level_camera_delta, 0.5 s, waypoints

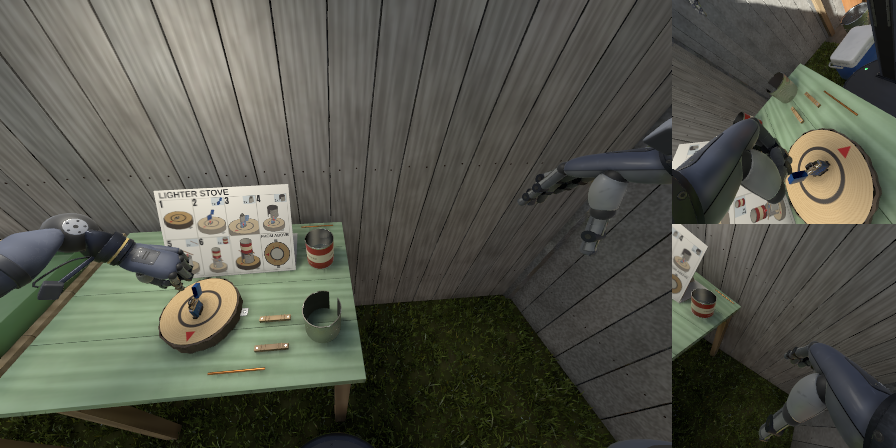R 347 228 273, 0 100 0, -9 0 100, 96, tips 15 -12 123, 21 106 124, 4 106 125, -13 107 122, -28 104 102. L -387 479 317, -1 99 15, -100 -1 -1, 0, tips 24 -45 82, 17 -49 125, 6 -44 75, -10 -39 70, -23 -38 61. Base. Camera 649, 0 65 76, 100 0 0

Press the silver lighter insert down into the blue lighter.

R500500500 L499534501487494499500t498501499i501501500m500500499r500499496l500500498 B500500500
